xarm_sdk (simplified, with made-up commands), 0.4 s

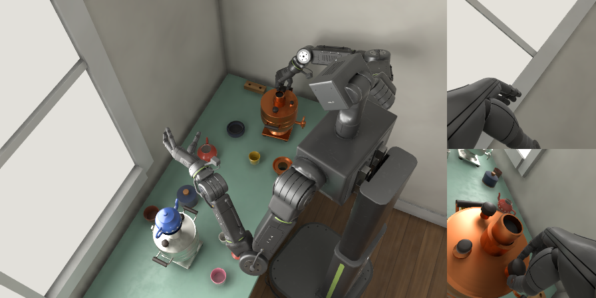R 517 -327 232, 1 2 -100, 62 79 2, 14, tips 12 20 104, 13 57 105, 5 37 59, -8 33 53, -18 33 48. L 454 277 639, 68 -73 2, -70 -65 -30, 81, tips 13 10 103, 18 -89 104, 3 -90 105, -11 -90 102, -24 -88 86. Base. Camera -231 704 1748, 41 -35 -84, -74 -66 -9
right.set_servo_cartesian([516.7, -327.0, 232.0, 178.9, -0.3, 141.9])
right.set_gripper_position(153)
right.move_thumb(12.3, 19.7, 104.2)
right.move_index(12.9, 56.7, 105.5)
right.move_middle(5.5, 36.9, 59.3)
right.move_ring(-8.0, 33.0, 52.9)
right.move_little(-18.0, 33.5, 47.8)
left.set_servo_cartesian([453.6, 276.6, 639.1, -87.1, -72.8, -140.1])
left.set_gripper_position(850)
left.move_thumb(12.6, 10.3, 103.3)
left.move_index(17.8, -89.0, 104.3)
left.move_middle(3.3, -89.5, 105.3)
left.move_ring(-10.6, -90.1, 102.1)
left.move_little(-23.7, -87.9, 85.7)
base.move(0.0, 0.0, 0.0)

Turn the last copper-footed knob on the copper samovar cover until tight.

right.set_servo_cartesian([516.8, -327.1, 231.5, 178.9, -0.2, 141.9])
right.set_gripper_position(129)
right.move_thumb(-2.5, 22.7, 103.9)
right.move_index(27.9, 53.4, 105.4)
right.move_middle(5.5, 36.9, 59.4)
right.move_ring(-8.1, 33.0, 52.1)
right.move_little(-17.8, 33.5, 47.9)
left.set_servo_cartesian([453.4, 276.8, 639.2, -87.2, -72.8, -140.0])
base.move(-0.1, 0.1, 0.0)
